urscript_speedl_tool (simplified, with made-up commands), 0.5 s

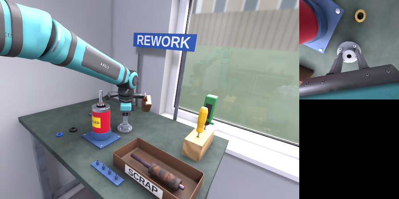R -89 360 655, 0 100 0, -16 0 99, 37. Camera 1168, 3 32 95, 100 -9 0

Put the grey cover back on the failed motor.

speedl(in_tool([0.002, -0.001, -0.116, 0.00, 0.00, 0.00]), a=5)
rq_move(192)
